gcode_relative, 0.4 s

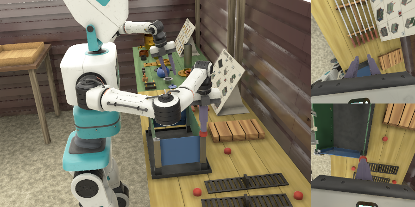R 479 -164 211, 0 -1 -100, 100 1 0, 0. L 405 341 275, 24 0 -97, 95 -20 24, 34. Base. Camera 223 -1393 920, 5 90 -43, 100 -8 -6

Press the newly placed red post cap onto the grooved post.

T1 G91 G1 X0.5 Y-0.3 Z-9.7 A0.0 B0.0 C0.0 S0.4
